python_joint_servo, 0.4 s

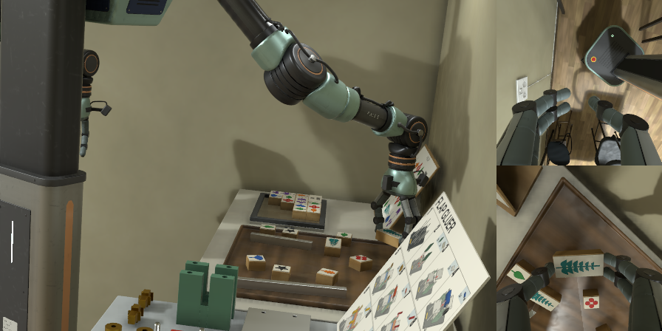R joints 9 42 55 44 -73 87, 399 -593 67, 0 0 -100, -35 -94 0, 67, tips 0 -43 145, 12 41 147, -12 41 147. L joints -36 -3 129 -3 -93 33, 220 229 119, 0 0 -100, -82 -58 0, 25, tips 0 22 145, 12 -21 146, -12 -21 146. Torso joints 894. Base. Camera -1197 -1247 560, 81 54 -21, 57 -82 9
right.servo_j([0.154, 0.741, 0.968, 0.766, -1.277, 1.514])
right.gripper.move(0.067)
right.move_thumb(0.000, -0.043, 0.145)
right.move_index(0.012, 0.041, 0.147)
right.move_middle(-0.012, 0.041, 0.147)
left.servo_j([-0.636, -0.060, 2.255, -0.051, -1.620, 0.575])
left.gripper.move(0.025)
left.move_thumb(0.000, 0.022, 0.145)
left.move_index(0.012, -0.021, 0.146)
left.move_middle(-0.012, -0.021, 0.146)
torso.move(0.894)
base.move(0.000, 0.000, 0.000)

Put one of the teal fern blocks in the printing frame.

right.servo_j([0.130, 0.725, 1.043, 0.747, -1.305, 1.515])
right.gripper.move(0.053)
right.move_thumb(0.000, -0.037, 0.145)
right.move_index(0.012, 0.036, 0.147)
right.move_middle(-0.012, 0.036, 0.146)
left.servo_j([-0.637, -0.058, 2.255, -0.049, -1.620, 0.576])
left.gripper.move(0.026)
left.move_thumb(0.000, 0.023, 0.145)
